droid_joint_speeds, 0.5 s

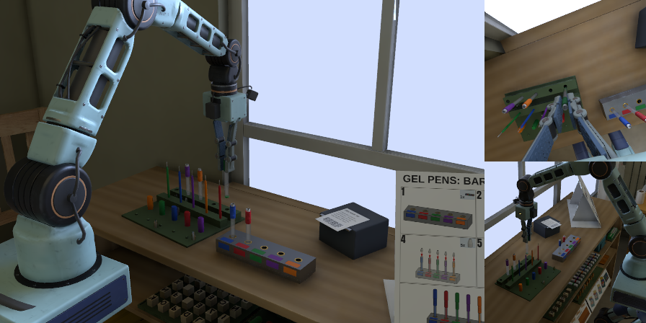R joints 0 31 3 87 -2 62 12, 571 18 155, 0 0 -100, -15 -99 0, 12. Torso joints 283. Camera -509 -759 644, 78 52 -34, 56 -83 -1

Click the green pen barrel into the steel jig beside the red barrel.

[0.06, -0.20, -0.01, -0.17, 0.02, 0.37, -0.08, 1.00, 0.000]
